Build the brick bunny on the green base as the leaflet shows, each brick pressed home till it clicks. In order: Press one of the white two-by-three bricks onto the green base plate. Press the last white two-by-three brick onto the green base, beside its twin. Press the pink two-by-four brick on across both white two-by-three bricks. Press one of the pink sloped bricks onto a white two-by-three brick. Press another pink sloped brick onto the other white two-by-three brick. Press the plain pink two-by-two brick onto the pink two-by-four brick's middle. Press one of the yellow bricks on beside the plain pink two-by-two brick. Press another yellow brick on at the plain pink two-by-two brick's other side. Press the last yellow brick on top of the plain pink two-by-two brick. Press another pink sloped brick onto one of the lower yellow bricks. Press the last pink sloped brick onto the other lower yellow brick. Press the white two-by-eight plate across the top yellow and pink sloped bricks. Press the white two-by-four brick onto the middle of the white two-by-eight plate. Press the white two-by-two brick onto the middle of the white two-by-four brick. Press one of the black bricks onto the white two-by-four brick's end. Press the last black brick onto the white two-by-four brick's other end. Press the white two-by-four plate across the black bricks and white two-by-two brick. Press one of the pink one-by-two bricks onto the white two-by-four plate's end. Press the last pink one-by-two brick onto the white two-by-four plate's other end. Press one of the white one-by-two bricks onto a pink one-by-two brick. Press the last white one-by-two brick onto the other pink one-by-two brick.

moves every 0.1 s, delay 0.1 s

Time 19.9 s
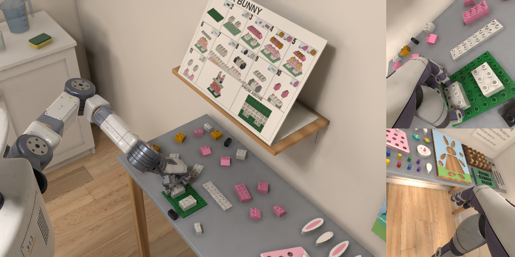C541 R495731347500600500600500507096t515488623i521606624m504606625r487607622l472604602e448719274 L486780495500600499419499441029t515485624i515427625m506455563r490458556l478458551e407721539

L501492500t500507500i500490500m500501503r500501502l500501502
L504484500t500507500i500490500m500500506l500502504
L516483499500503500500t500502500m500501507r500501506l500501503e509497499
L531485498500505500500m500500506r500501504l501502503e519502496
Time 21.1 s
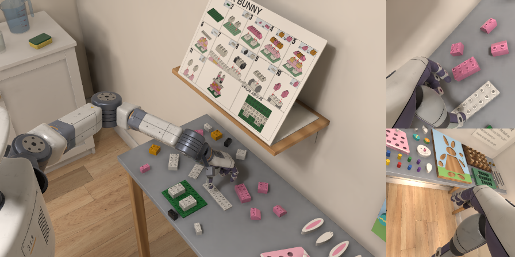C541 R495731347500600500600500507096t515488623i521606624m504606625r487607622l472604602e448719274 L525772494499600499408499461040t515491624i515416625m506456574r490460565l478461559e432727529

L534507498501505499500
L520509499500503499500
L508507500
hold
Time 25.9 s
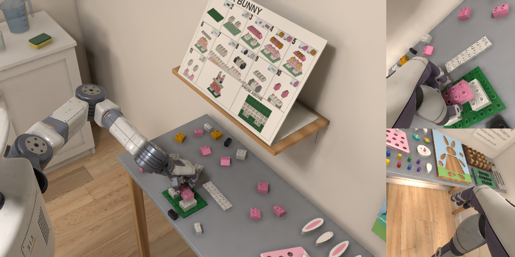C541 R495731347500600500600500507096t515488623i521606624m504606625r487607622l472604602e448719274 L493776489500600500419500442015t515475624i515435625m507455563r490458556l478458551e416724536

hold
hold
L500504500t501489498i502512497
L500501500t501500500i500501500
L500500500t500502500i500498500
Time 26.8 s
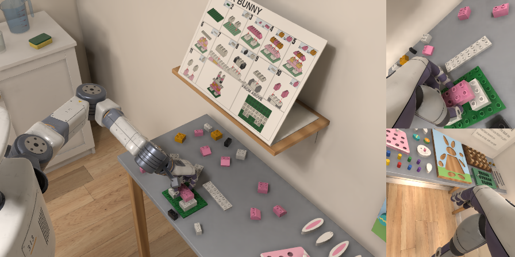C541 R495731347500600500600500507096t515488623i521606624m504606625r487607622l472604602e448719274 L493775489500600500419500442023t515480624i515429625m507455563r490458557l478459551e416723536

L509483534500503500500i500493500m499500506r500501504
L512489547500504500500m500500505l500500502
L514495552500505500500m500500503r500500502l500499503
L515502554500505500500m500500502r500500502
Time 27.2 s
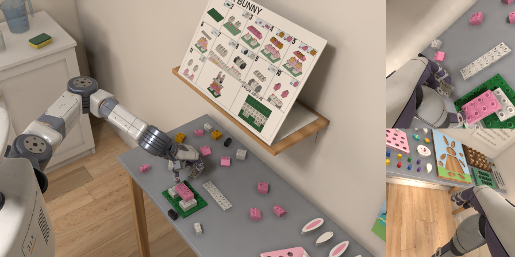C541 R495731347500600500600500507096t515488623i521606624m504606625r487607622l472604602e448719274 L496768501499600500417500445040t515491624i515415625m506456572r490460562l478461556e409717539

L516507553500506499500m500500501r500500502
L518510552500506499500r500500502l500500501
L519510552500506499500r500500502
L520508551500505500500r500500502
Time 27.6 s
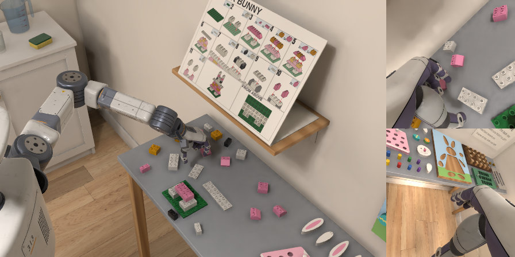C541 R495731347500600500600500507096t515488623i521606624m504606625r487607622l472604602e448719274 L502770524499600500412499452040t515491624i515415625m506457574r490460564l478460558e402714540

L519507547500504500500l501501501
L514508533500503499500
L508510519501502499500
L503507507
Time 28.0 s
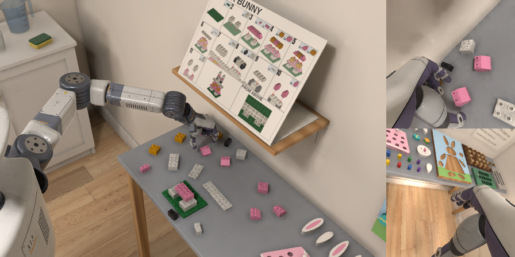C541 R495731347500600500600500507096t515488623i521606624m504606625r487607622l472604602e448719274 L509774542499600499409499458040t515491624i515415625m506457574r490460566l479461559e405716540

hold
hold
hold
L500500500
L500505500t500488500i500512500
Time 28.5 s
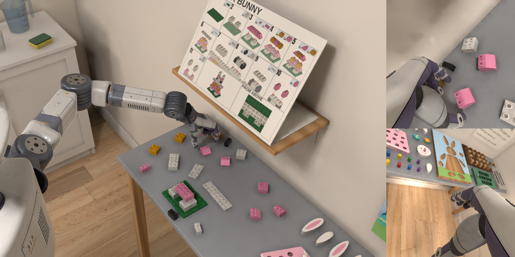C541 R495731347500600500600500507096t515488623i521606624m504606625r487607622l472604602e448719274 L510776544500600500409500458040t515491624i515415625m506457574r490460566l479461559e405716540

L500514501500501500500
L500517501t500489500i500512500
L500513501t500491500i500513500
L500507500t500492500i501513500
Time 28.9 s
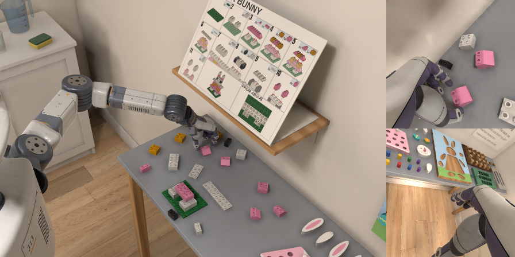C541 R495731347500600500600500507096t515488623i521606624m504606625r487607622l472604602e448719274 L510780545500600500409500459024t515480624i515427626m506457574r490460566l479461559e406718540

Lt500491500i500507500
Lt501498499i501506498
Lt501490497i502514495m500500498r500499498l500500498
L500502500t502482494i504522492m500500497r500500497
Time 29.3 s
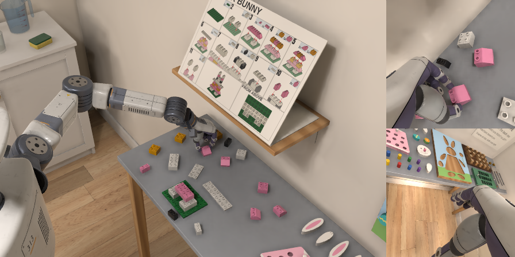C541 R495731347500600500600500507096t515488623i521606624m504606625r487607622l472604602e448719274 L510781545500600500409500459016t514476625i515433626m506457574r490460566l479461559e406718540

Lt502478493i504522492m500500497l501500497
L500497498t503477493m500500497r500500497
L500490495t502477494m500500497r500500497l501499498
L498483485500498500500t502478494i503522492m500500497l501499498
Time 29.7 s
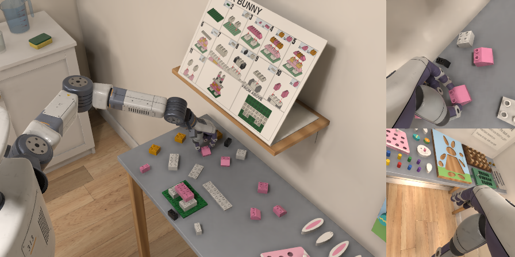C541 R495731347500600500600500507096t515488623i521606624m504606625r487607622l472604602e448719274 L510781544500600500409500459015t515476624i516435625m506456571r490460563l479461556e406718540

L496479471500497500500m500500497r500500497l500500498
L494478458500496500500m500500497l500500498
L492480453500496500500e503495500
L490485450500495500500m500500497r500499497l500499498
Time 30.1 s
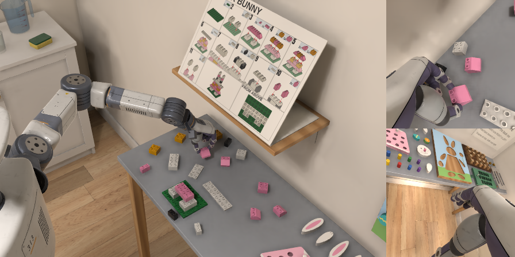C541 R495731347500600500600500507096t515488623i521606624m504606625r487607622l472604602e448719274 L509773533500600500410500456015t515476624i516435625m507456567r490460560l479460554e405717540

L489488449499495500500
L488491448499495501500
L489492449500495501500t503477494m500499498r500499499l500499499
L490494448500496501500
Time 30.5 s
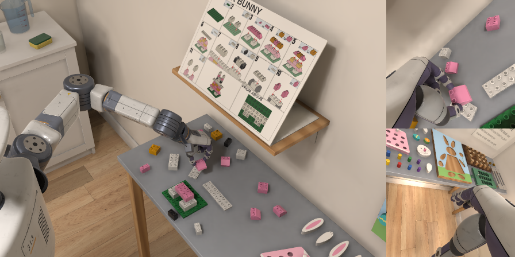C541 R495731347500600500600500507096t515488623i521606624m504606625r487607622l472604602e448719274 L504768512500600500414500449015t515476624i516435625m507456564r490459557l479459552e409717539

L490495447500496500500
L492497450500496500500r499499499e531513488
L493498452500496500500e534513485
L495502463500497501500e528510487
